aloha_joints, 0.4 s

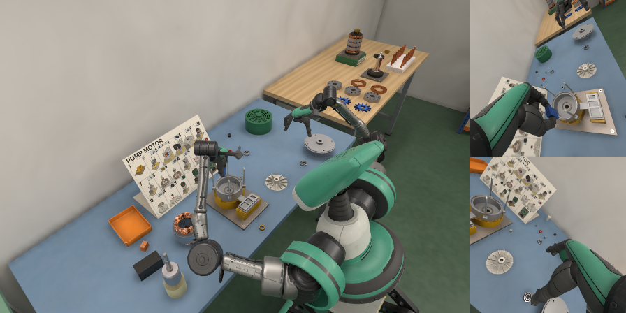R joints 86 75 -20 116 -92 103 -156, 468 -331 262, 0 -1 -100, 98 17 0, 95, tips 15 -9 124, 24 101 126, 6 102 126, -10 40 66, -21 39 60. L joints 109 32 -51 88 93 -93 -5, 560 60 260, 0 0 -100, -46 89 0, 8, tips 15 -31 124, 15 -63 126, 6 -45 63, -10 -43 56, -22 -42 51. Torso joints 110. Base. Camera -24 635 1056, 50 -56 -66, -76 -65 -3
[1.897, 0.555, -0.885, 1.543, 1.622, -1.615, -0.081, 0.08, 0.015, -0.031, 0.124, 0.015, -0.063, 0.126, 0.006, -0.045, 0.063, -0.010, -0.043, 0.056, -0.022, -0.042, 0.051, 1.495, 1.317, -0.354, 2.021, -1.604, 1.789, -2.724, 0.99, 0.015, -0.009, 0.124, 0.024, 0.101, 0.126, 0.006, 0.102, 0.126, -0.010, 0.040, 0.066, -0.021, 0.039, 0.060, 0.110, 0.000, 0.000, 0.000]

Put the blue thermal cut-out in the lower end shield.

[1.951, 0.561, -0.965, 1.718, 1.480, -1.593, 0.370, 0.00, 0.016, -0.045, 0.120, 0.017, -0.049, 0.121, 0.006, -0.044, 0.063, -0.010, -0.044, 0.055, -0.022, -0.042, 0.051, 1.487, 1.323, -0.353, 2.024, -1.602, 1.782, -2.724, 0.98, 0.015, -0.008, 0.125, 0.024, 0.102, 0.126, 0.006, 0.102, 0.126, -0.010, 0.040, 0.066, -0.021, 0.039, 0.060, 0.111, 0.000, 0.000, 0.000]
